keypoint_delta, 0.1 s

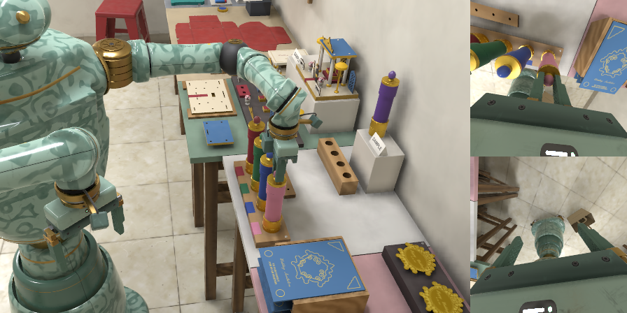R -236 656 572, 0 100 0, -66 0 -75, 110. L 131 733 879, 0 100 0, 17 0 -99, 19. Base. Camera 941, 2 61 79, 100 -4 0

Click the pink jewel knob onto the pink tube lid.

R500500500 L499500500503499488498499514
